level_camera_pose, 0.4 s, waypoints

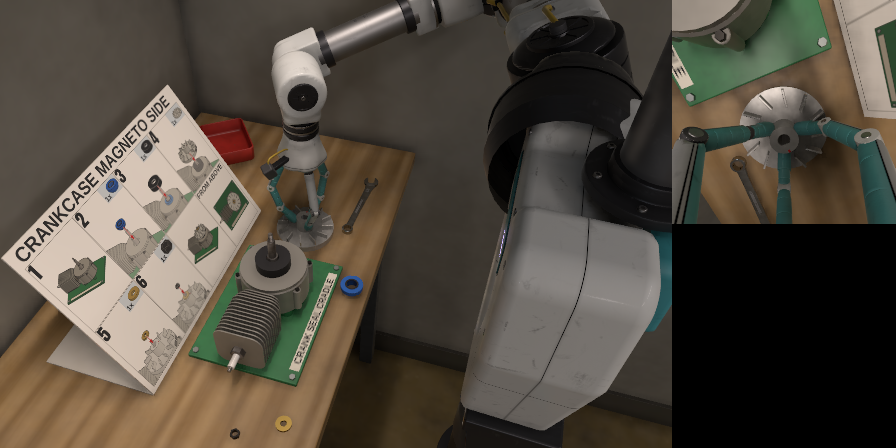R -57 780 786, -1 100 0, -36 0 93, 25, tips 0 -18 199, 16 10 199, -17 10 199. Base. Camera 815, 0 71 70, 100 0 0
R486695447499600500464500593025t500500500i500500500m500500500 B500500500

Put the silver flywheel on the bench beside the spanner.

R486695447499600500465499593030t500497501i503501500m498502500 B501500500
